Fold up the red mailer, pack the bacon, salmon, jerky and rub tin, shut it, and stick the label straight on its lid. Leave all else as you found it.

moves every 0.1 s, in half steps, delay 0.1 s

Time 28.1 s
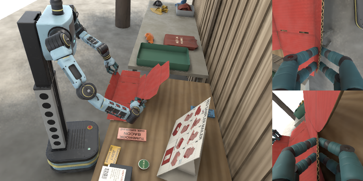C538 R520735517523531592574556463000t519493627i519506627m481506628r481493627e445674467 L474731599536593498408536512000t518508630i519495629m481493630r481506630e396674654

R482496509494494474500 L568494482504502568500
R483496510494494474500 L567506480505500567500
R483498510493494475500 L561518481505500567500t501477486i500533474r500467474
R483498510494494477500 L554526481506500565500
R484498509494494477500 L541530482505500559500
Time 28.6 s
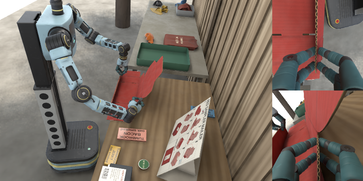C538 R518733517526529592583542463000t519494627i519506627m481506628r481493628e439676463 L486731598492600503401492512000t518506629i519494630m481492631r481504629e426676637

R484498509495494479500t499514492r500528480e488500489 L530532484505502552500
R487496508494496481500 L526526486504502544500
R487496508494496481500 L518520488502502528500
R489496509493494478500 L511516491
R490498510494494481500 L498508492496502492500
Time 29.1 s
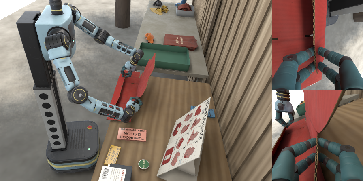C538 R515732517530528591589527463000t518493627i519506627m481505628r481493628e435677461 L492735597453588507413453510000t518506628i519494630m481494631r481506629e448664614

R490500510494496484500 L482494495494502477500
R491500513495496487500 L467482499492502465500
R488502511492496487500 L451474500492500458500
R485502511491496484500 L430470503492500448500
R483502508489496480500 L419472505491506443500
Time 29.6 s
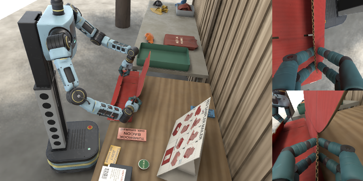C538 R514733518531527591592515464000t518493627i519506627m481505628r481492628e432678460 L488732597471595505405470512000t519505628i519493630m481493631r481506629e438672626

R483504508490498479500 L434478501494524452500
R485504504489498478500t500514493i500472481r500529478 L463484497497544466500
R486506503489498478500 L491490492503558478500e489484534
R490506500489498478500 L507494490504566483500
L512494486505568486500
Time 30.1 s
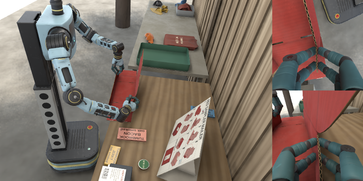C538 R511733519534526590594500465000t519494627i519506627m481504628r481491628e428679460 L479729597501600505406499535000t519506628i519494630m481494631r481506630e420676643

L511494484506570487500
R493502503493498495500 L511492484506570487500i500533475r500465473
R495502504t500513494r500531478 L514492480503570488500
L514492480502570489500
L512494479502570489500
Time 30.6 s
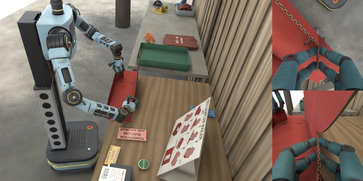C538 R511733518535525590594494465000t519494627i519506627m481505628r481492628e427679460 L482729594511599504436504576000t519507629i519495629m481494631r481506630e422672646

L509494477500570490500t500476486i500532476
Rr500531477 L507494476495570489500
L505494475494570491500
L505494475493570493500
L504494473492570494500
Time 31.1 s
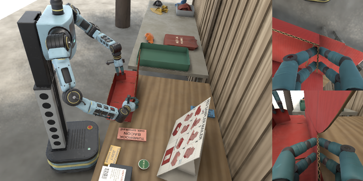C538 R511733518535525590594494465000t519494627i519506627m481505628r481492628e427679460 L484728591516599496482507598000t519507629i519495629m481494631r481506630e424669649

L501494474491570496500
L498496474489570498500i500531477
L498496474488570499500
L495496475489570502500
Rm500473479r500531475 L495496475489570502500
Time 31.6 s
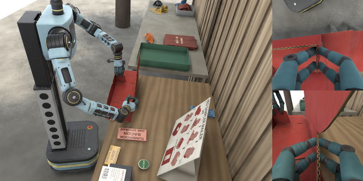C538 R511733518535525590594494465000t519493627i519506627m481505628r481492628e427679460 L484728586511598484532512594000t519507629i519494630m481493631r481506630e426666651

L493496475489568505500
L490496476492568509500
L490496476492570512500
L488498475494570513500i500534475
Ri500473482 L486498474494572513500
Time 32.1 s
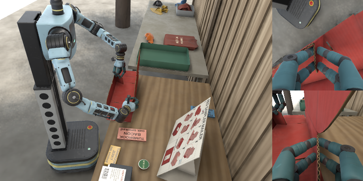C538 R511733518535525590594494465000t519494627i519506627m481505628r481492628e427679460 L482729583496597478568519571000t519504628i519493631m481493631r481505629e431664649

L485498475495568511500t499486492i500527483m500527483r500475485
Rt500512495 L489498480495550507500t500498498i500510495m500509496r500493497
Lt500505502i500501499m500499500r500502501
Lt500508502i500500498m500498499r500504501
Lt500510502i500498497m500494499r500505500
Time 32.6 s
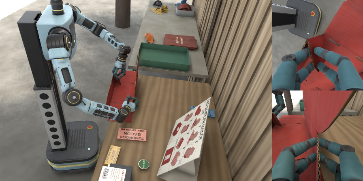C538 R511734518535525590594494465000t519493627i519506627m481505628r481492628e427679460 L480729580479596481588527539000t519502627i519486634m481490632r481507629e437663643

Lt500509502i500498497m500493499r500507501
Lt499508502r500508501
Lt499506502i500498498m500497500r500508501
Li500499499r500507501
Rr500532474 Lt500502501i500501500r500505501
